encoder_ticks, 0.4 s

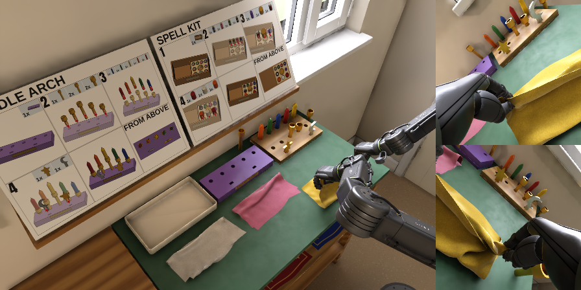R joints 110 27 -126 109 58 -58 97, 534 -83 66, -4 0 -100, 100 -3 -4, 0, tips 10 41 102, 19 43 106, 2 43 108, -11 38 102, -24 40 92. L joints 110 31 -125 107 60 -55 90, 552 104 73, -4 0 -100, -100 0 4, 0, tips 13 -47 99, 19 -48 105, 4 -48 105, -11 -42 102, -24 -44 92. Torso joints 651. Base. Camera 203 905 1091, 53 -45 -72, -65 -76 0
3294,2359,619,3293,2712,1389,3157,0,10,41,102,19,43,106,2,43,108,-11,38,102,-24,40,92,3296,2398,622,3264,2727,1423,3073,0,13,-47,99,19,-48,105,4,-48,105,-11,-42,102,-24,-44,92,651,0,0,2048

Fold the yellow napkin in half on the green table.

3270,2329,610,3195,2788,1432,3085,0,19,75,78,14,18,92,6,25,97,-11,38,102,-23,40,92,3258,2360,619,3153,2807,1468,2984,0,18,-71,80,16,-25,93,4,-37,100,-11,-42,102,-23,-45,92,651,0,0,2048
